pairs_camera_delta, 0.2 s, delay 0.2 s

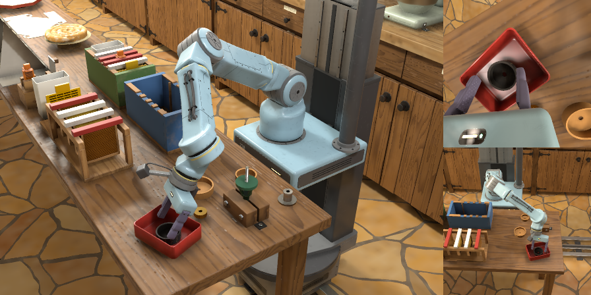R -135 155 1230, -47 83 31, -37 -50 78, 67. Base. Camera 1657, 0 -85 -53

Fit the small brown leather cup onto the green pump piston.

position x=+43 y=-65 z=+21 rotation rx=-1.3 ry=-0.4 rz=+3.8 grip=+5
